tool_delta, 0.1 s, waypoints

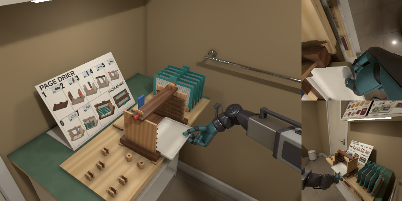R 166 670 693, -100 9 -2, 9 100 -1, 2, tips 15 38 122, 23 56 121, 7 56 123, -7 29 64, -17 31 56. Base. Camera 695, 1 57 82, 100 -2 0

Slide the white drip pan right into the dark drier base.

R501500500500501500505t500497500i500504500m500504500r500500499l500500501 B500500500
